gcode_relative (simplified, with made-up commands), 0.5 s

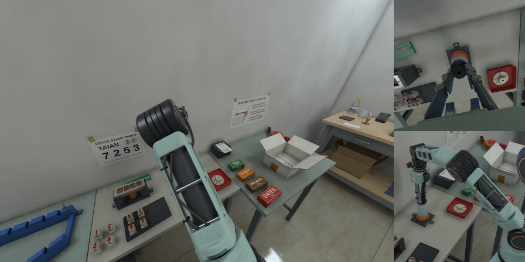R 599 -15 1014, 0 0 -100, 18 -98 0, 32. Base. Camera 4 104 1541, 81 -30 -50, -34 -94 0

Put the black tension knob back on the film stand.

G91 G1 X0.2 Y-0.1 Z2.0 A-0.3 B-0.5 C-0.1 S44.5
